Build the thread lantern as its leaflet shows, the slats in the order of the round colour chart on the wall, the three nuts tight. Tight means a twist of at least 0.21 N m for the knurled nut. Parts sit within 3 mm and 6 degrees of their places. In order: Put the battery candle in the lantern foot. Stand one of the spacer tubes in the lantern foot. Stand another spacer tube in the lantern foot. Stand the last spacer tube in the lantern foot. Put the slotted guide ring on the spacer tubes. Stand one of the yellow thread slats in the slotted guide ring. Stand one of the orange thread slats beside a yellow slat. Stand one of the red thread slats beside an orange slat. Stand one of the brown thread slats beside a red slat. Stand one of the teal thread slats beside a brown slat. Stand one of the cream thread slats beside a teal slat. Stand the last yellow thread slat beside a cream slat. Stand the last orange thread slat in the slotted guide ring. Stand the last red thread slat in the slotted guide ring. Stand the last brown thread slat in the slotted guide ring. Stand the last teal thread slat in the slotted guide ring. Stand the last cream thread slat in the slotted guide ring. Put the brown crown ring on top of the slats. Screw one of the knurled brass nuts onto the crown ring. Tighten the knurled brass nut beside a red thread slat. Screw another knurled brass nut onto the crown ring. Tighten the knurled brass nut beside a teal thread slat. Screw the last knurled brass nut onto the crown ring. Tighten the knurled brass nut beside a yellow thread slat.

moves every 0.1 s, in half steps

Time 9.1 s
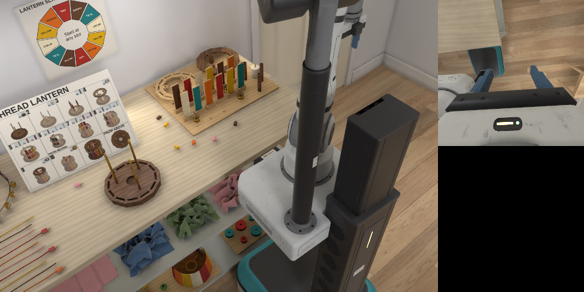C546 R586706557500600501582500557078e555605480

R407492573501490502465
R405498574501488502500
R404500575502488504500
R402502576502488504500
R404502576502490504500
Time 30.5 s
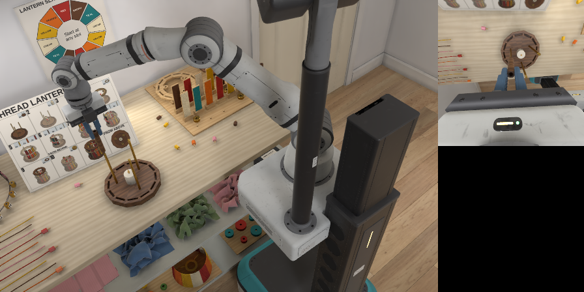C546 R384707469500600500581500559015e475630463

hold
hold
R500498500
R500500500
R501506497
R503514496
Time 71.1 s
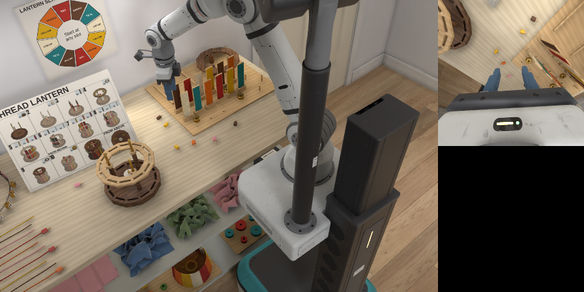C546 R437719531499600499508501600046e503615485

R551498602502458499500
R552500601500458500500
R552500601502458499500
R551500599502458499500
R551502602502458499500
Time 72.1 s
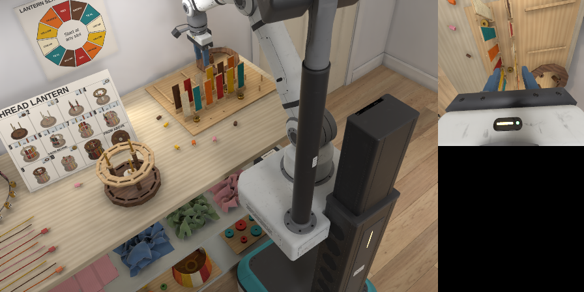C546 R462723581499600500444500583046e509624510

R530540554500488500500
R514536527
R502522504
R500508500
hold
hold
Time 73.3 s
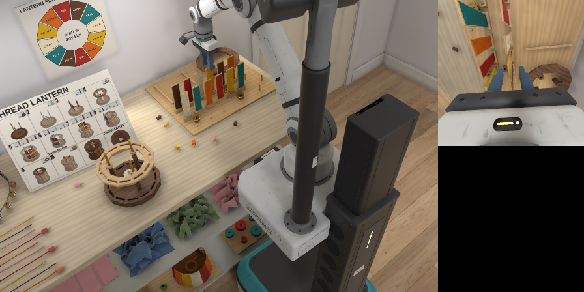C546 R465734586499600500441500580029e508630517

R500538500
R500530500
R500516500
hold
hold
hold
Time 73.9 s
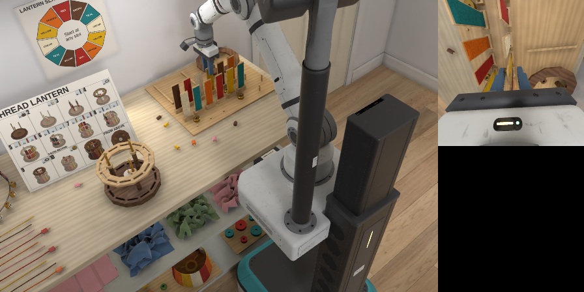C546 R464740586499600500441500581026e507633519

R502500499501500502474
hold
R502500499500500500500
R500498500
hold
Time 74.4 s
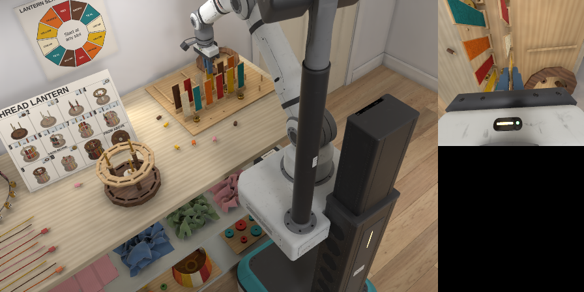C546 R465740586499600500441499581005e507632519

hold
hold
hold
R500492500
R500476500
R500448500
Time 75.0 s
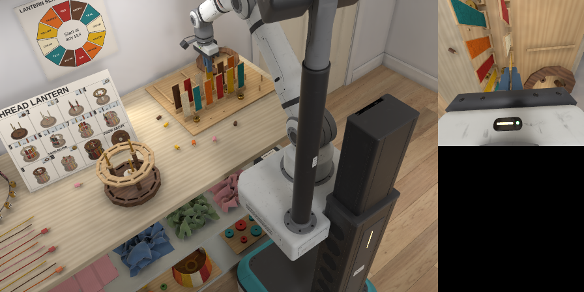C546 R465737586499600500441499580004e507632518

R500416500
R500394500
R500384500
R498386496
R492388488500502500500
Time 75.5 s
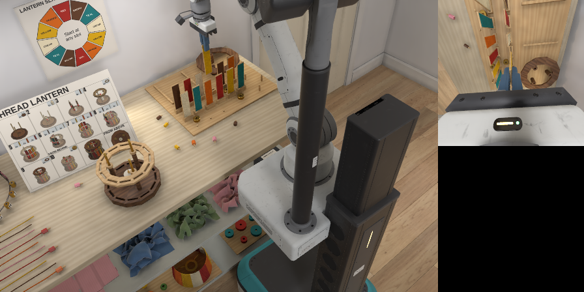C546 R464710586499600500441499580004e512624511

R480400470500508500500
R463418442500514500500
R450442420499522498500
R441458409500528500500
R440472405500530500500
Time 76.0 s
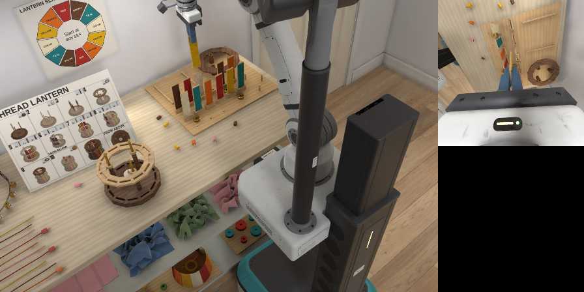C546 R453694569499600501455499589004e512617500

R439480403498532501500
R438486402498532501500
R438490402498530501500
R437492400500528500500
R437496400500528500500
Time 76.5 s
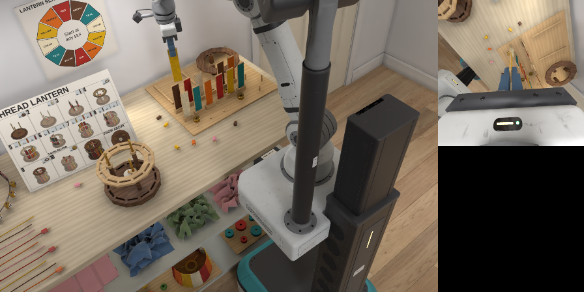C546 R438691544499600501480499598004e509613488

R437500400498528501500
R438502402498528501500
R438504402498530501500
R435506401500530500500
R435510401500530500500
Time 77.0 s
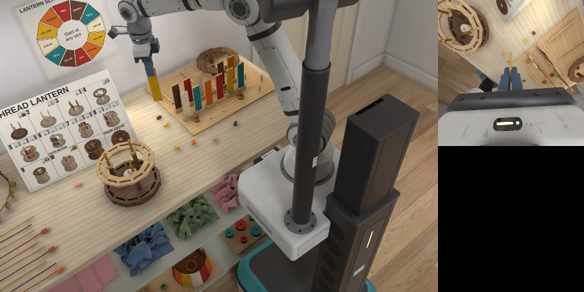C546 R422692519500600501505499600004e504613479

R438514402499532503500
R439522403499532503500
R441532407498532501500
R444546414498526501500
R452562426498520501500
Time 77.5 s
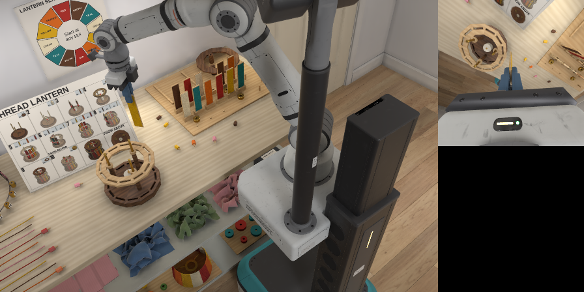C546 R408700496499600500530500595004e495616473

R468566447500512500500
R483556471500506500500
R495536491
R502516499
hold
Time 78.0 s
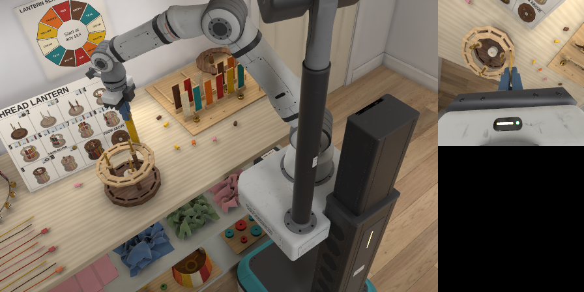C546 R404710491499600500534500594004e490619471

hold
R498506501
R498514501
R500520500
R500524500
R502536499
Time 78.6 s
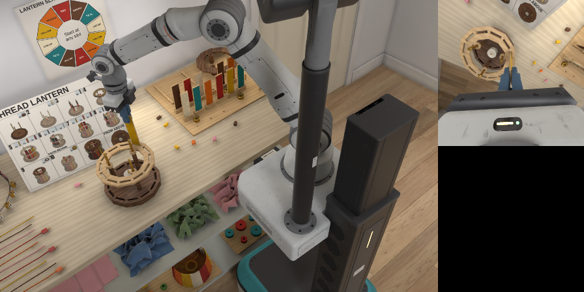C546 R404714491499600500534500594004e488620471

R500552500
R500568500
R500578500
R502578499
R502566499
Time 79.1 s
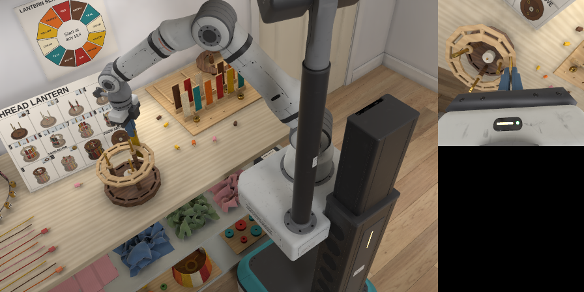C546 R404730491500600500534500594004e482625473

R502548499
R500534500
R500526500
R500522500
hold
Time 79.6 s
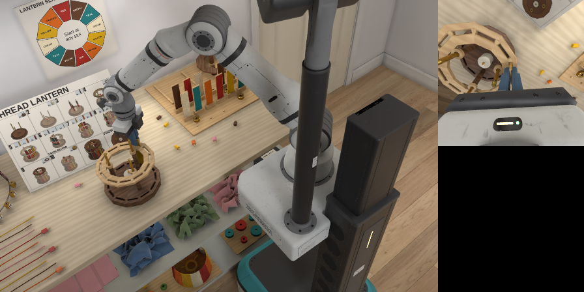C546 R404740491499600500534500594004e479628473

R500504500
hold
hold
R500504500498500501517
hold
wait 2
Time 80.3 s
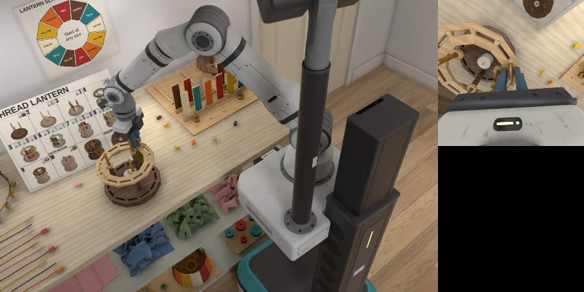C546 R404740491499600499534501594020e479628474

hold
hold
R500492500
R500478500
R506454508500498500500
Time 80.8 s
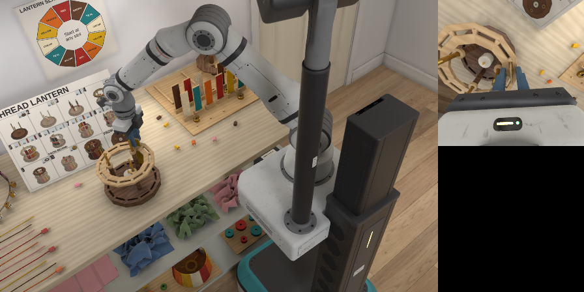C546 R404738491499600499534501594021e479628474

R519430524502492499500
R536422544502484499500
R554434565500472500500
R564454580500464500500
R567468587500462500500
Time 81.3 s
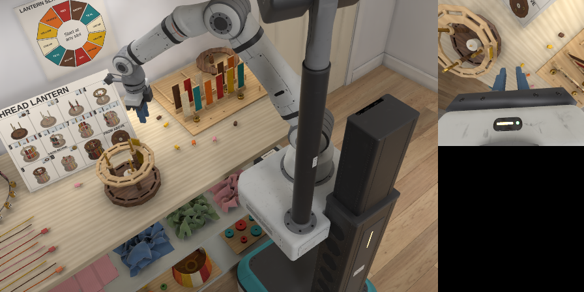C546 R416722505499600500514500599021e491619477

R570480588500462500500
R572486587500462500500
R571490589502464499500
R571494589501464497500
R572498591501466497500
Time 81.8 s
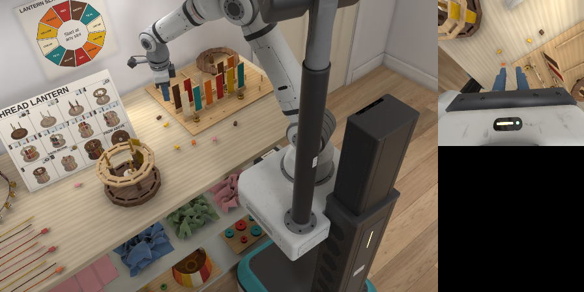C546 R433719527499600499482500598021e502615484

R574500590502466499500
R573502588502466499500
R571502589500466500500
R571504589500466500500
R571508589502466499500
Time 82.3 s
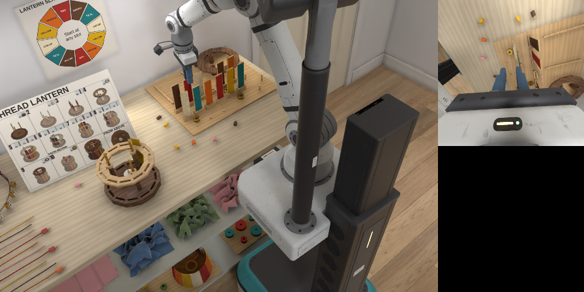C546 R451720550498600499454500589021e509615492

R569518586502468499500
R564530580502474499500
R550538562500484500500
R529540534
R509530513502498499500
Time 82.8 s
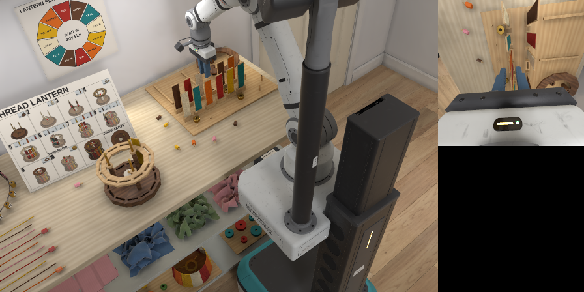C546 R463728565499600499441500581021e511619503

R502516504
hold
hold
hold
R499510498500500500505
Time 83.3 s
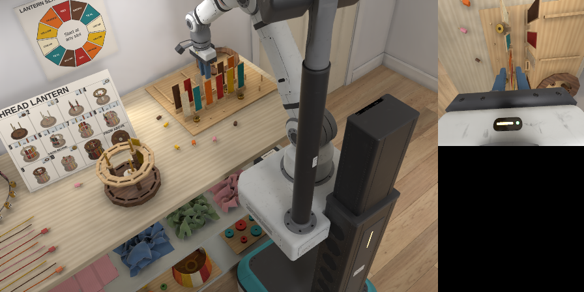C546 R463729565499600500441499581021e511620503

R501524497
R501538497
R500542500
R500538500
R500530500
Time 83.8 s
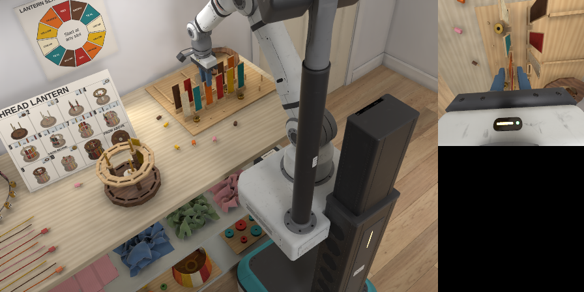C546 R463738565499600500441499581026e508622506

R502518499
R500506500
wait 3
R500500500500500500474
hold
hold
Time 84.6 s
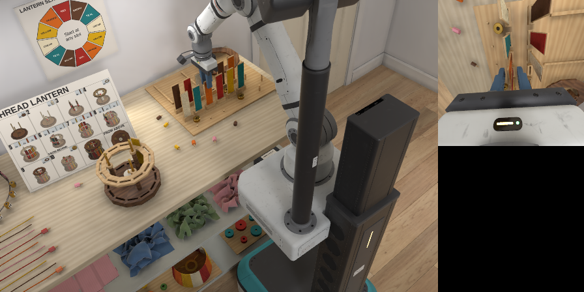C546 R463740565499600500441499581022e507623507

hold
hold
hold
R500496500
R500484500
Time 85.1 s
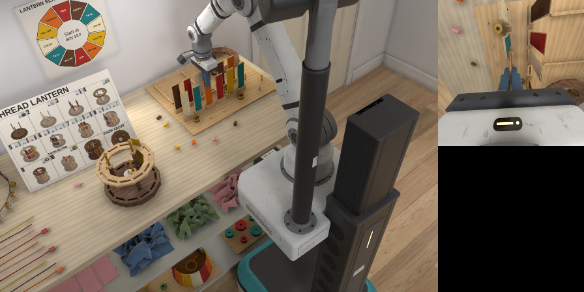C546 R463740565499600500441499581004e508623507

R500466500
R500434500
R500408500
R500392500
R501388497
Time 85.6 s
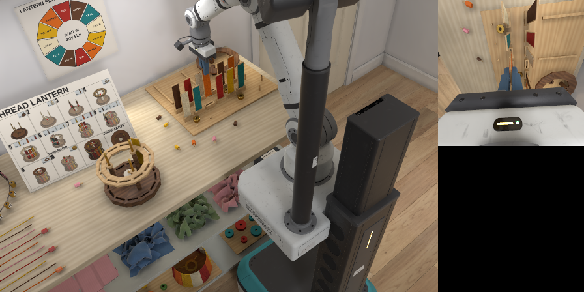C546 R463723565499600501441499581004e512618501

R498388496500502500500
R492392488500506500500
R477406465499516498500
R463424441499530498500
R450444420500544500500
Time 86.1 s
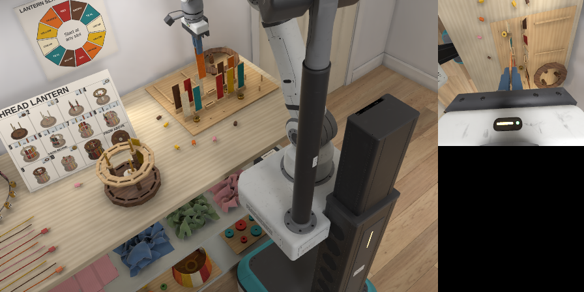C546 R459698559500600501450499586004e517612491

R445460411498552501500
R441474407498554501500
R440484405498554501500
R439490403500552500500
R439492403500550500500
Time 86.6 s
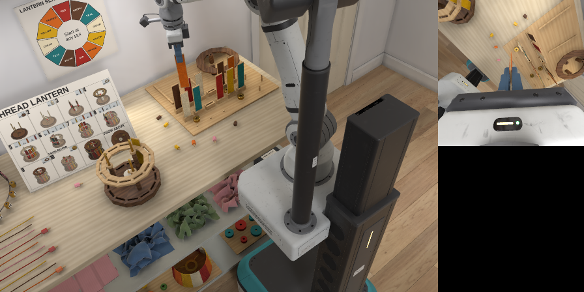C546 R445691536500600501493499600004e516609480

R439496403498548501500
R440502405499548503500
R440504405499550503500
R439508403498550501500
R439512403498552501500
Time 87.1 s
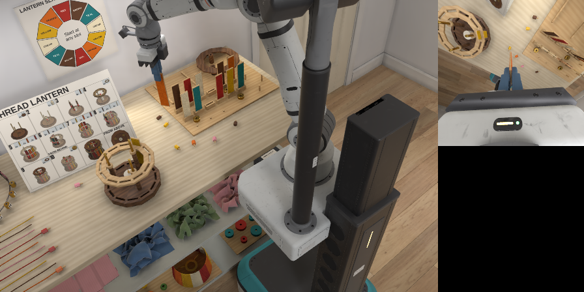C546 R430691511499600500535500594004e511609473

R440518405498554501500
R443526408500556500500
R445540411500554500500
R452558426498544501500
R463570442499530503500
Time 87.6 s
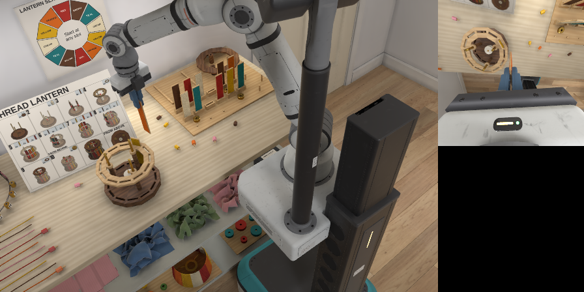C546 R416700489500600500572500570004e502612468

R481564467498516501500
R492546484
R498524496
hold
hold
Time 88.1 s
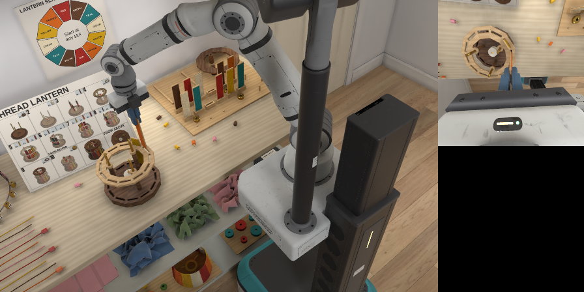C546 R413710484500600500577501564004e497615468

hold
R501506502
R501514502
R500522500
R500524500
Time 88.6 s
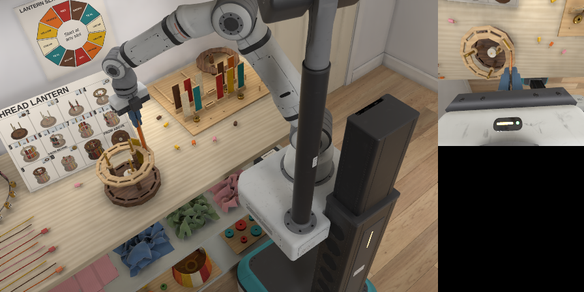C546 R413713485500600499577501564004e496615468

R500536500
R500550500
R500568500
R500578500
R502578499
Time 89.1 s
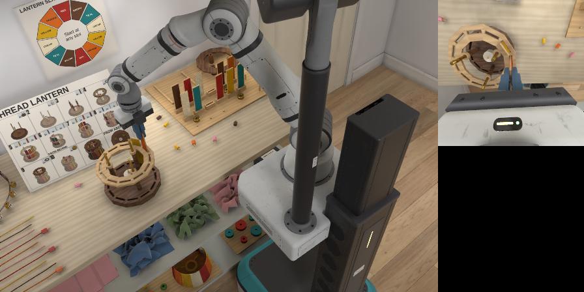C546 R413728485500600500577500564004e490619469

R500568500
R500548500
R502534499
R500524500
R500522500
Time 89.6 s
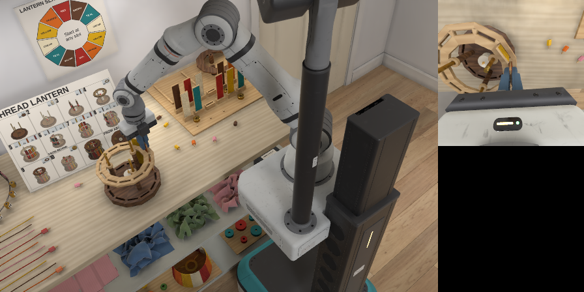C546 R413739485499600500577501564004e485623470

hold
R502504499
hold
hold
hold
R500504500500500500522
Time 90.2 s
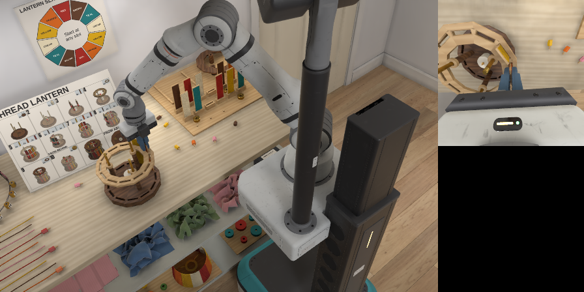C546 R413740485499600500577501564004e484623470

hold
hold
hold
R502498499
hold
R500490500
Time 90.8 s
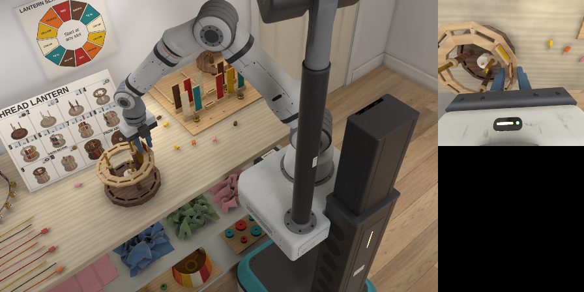C546 R413740485499600500577501564026e484623470

R500472500
R505448513500494500500
R511426535500484500500
R521422563500468500500
R532436587500450500500
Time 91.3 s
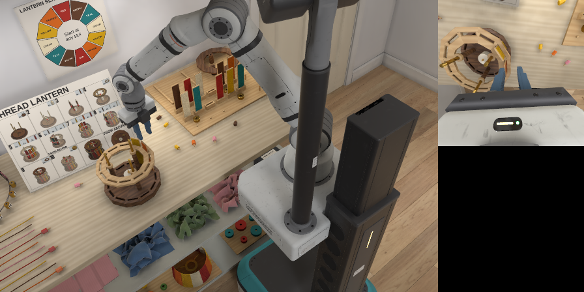C546 R415727491499600500569501572026e491618472

R538458604500438500500
R539472610502434499500
R540482612502434499500
R541488614501436497500
R542494616499440498500
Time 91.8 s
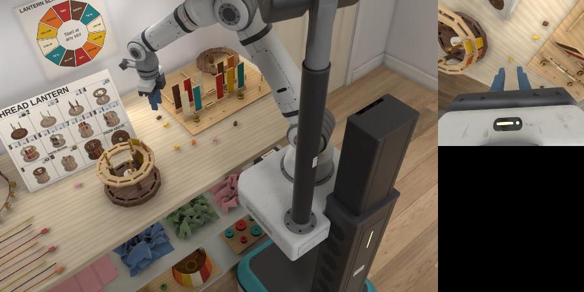C546 R425720518499600500521501598026e498617482

R540498617500442500500
R541500614502442499500
R541500614503442501500
R541504614502442499500
R540508617502440499500
